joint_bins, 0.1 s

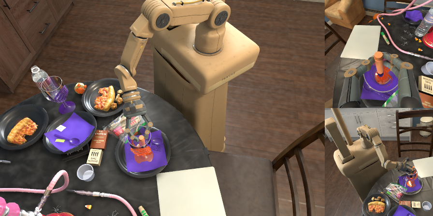R joints 93 64 86 66 62 -68, 220 -408 196, 78 -25 -57, -32 -95 -2, 16, tips 0 -15 122, 10 15 123, -10 16 123. Torso joints 541. Camera 582 -533 923, -48 28 -83, 55 84 -3

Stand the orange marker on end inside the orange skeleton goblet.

128 128 128 128 128 128 1 128 128 128 128 128 128 128 128 128 128
